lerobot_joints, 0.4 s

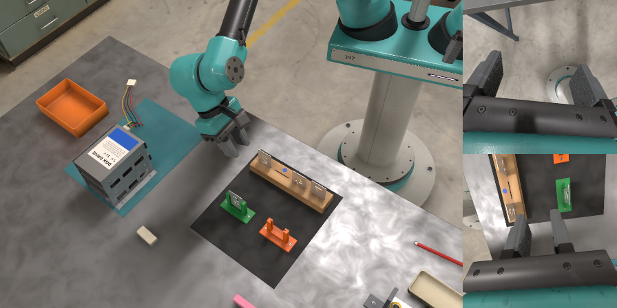R joints 2 44 63 9 65 -81, 761 -290 1025, 14 46 -88, 96 -27 1, 30. L joints -10 3 129 145 -20 1, 449 136 1099, 54 -19 -82, -52 -84 -15, 94. Camera 1299 0 1838, -51 -29 -81, -39 92 -8
{"right_j1.pos": 2.0, "right_j2.pos": 44.1, "right_j3.pos": 63.1, "right_j4.pos": 8.6, "right_j5.pos": 65.2, "right_j6.pos": -81.3, "right_grip.pos": 32, "left_j1.pos": -10.5, "left_j2.pos": 3.3, "left_j3.pos": 128.7, "left_j4.pos": 144.5, "left_j5.pos": -19.9, "left_j6.pos": 0.6, "left_grip.pos": 100}

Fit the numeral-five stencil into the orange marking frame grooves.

{"right_j1.pos": 2.1, "right_j2.pos": 51.8, "right_j3.pos": 52.8, "right_j4.pos": 9.7, "right_j5.pos": 67.5, "right_j6.pos": -80.4, "right_grip.pos": 32, "left_j1.pos": -10.4, "left_j2.pos": 3.3, "left_j3.pos": 128.7, "left_j4.pos": 144.6, "left_j5.pos": -19.9, "left_j6.pos": 0.4, "left_grip.pos": 100}
